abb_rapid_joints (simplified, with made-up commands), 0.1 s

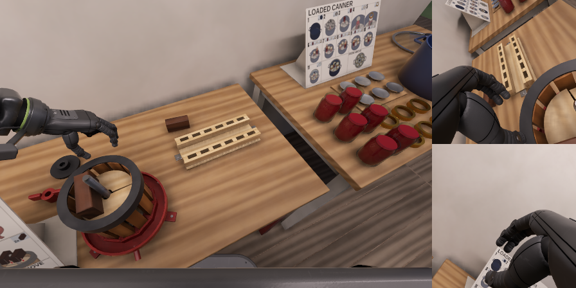R joints 150 107 -114 115 106 -54 -13, 444 -405 421, 56 26 -78, 71 33 62, 33, tips 12 16 104, 20 62 105, 5 62 105, -8 33 55, -18 33 50. L joints 122 93 -115 134 102 -61 -10, 364 263 234, -5 -2 -100, -63 77 2, 47, tips 13 -10 105, 20 -69 106, 5 -69 106, -9 -34 55, -18 -33 49. Torso joints 684. Base. Head 0 54. Camera 124 0 584, 58 0 -81, 0 -100 0
T_ROB_R: MoveAbsJ [149.8,107.2,-113.8,114.8,106.3,-53.5,-13.3], v10, fine, tool0;
T_ROB_R: g_MoveTo 33.3;
T_ROB_R: Set_thumb [12.4,16.1,104.4];
T_ROB_R: Set_index [20.2,61.8,105.3];
T_ROB_R: Set_middle [5.1,62.2,105.3];
T_ROB_R: Set_ring [-7.9,33.4,55.5];
T_ROB_R: Set_little [-17.6,32.5,49.9];
T_ROB_L: MoveAbsJ [122.2,93.4,-115.3,134.0,102.4,-61.1,-10.4], v10, fine, tool0;
T_ROB_L: g_MoveTo 46.5;
T_ROB_L: Set_thumb [13.0,-9.7,104.8];
T_ROB_L: Set_index [19.5,-68.6,105.7];
T_ROB_L: Set_middle [5.4,-69.0,105.8];
T_ROB_L: Set_ring [-8.6,-33.9,55.4];
T_ROB_L: Set_little [-18.2,-33.0,49.5];
Set_torso [684.4];
Set_base [0.0,0.0,0.0];
Set_head [-0.1,54.5];

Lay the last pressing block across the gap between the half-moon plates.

T_ROB_R: MoveAbsJ [149.8,107.2,-113.8,114.8,106.4,-53.5,-13.4], v10, fine, tool0;
T_ROB_R: g_MoveTo 33.8;
T_ROB_R: Set_thumb [12.5,16.1,104.5];
T_ROB_R: Set_ring [-7.9,33.4,55.6];
T_ROB_R: Set_little [-17.4,32.5,49.9];
T_ROB_L: MoveAbsJ [116.7,79.1,-117.6,129.9,81.7,-50.2,21.6], v600, fine, tool0;
T_ROB_L: g_MoveTo 46.2;
T_ROB_L: Set_thumb [13.1,-9.5,104.9];
T_ROB_L: Set_index [19.5,-68.7,105.7];
T_ROB_L: Set_ring [-8.7,-33.7,55.6];
T_ROB_L: Set_little [-18.1,-33.0,49.9];
Set_base [0.0,-0.1,0.0];
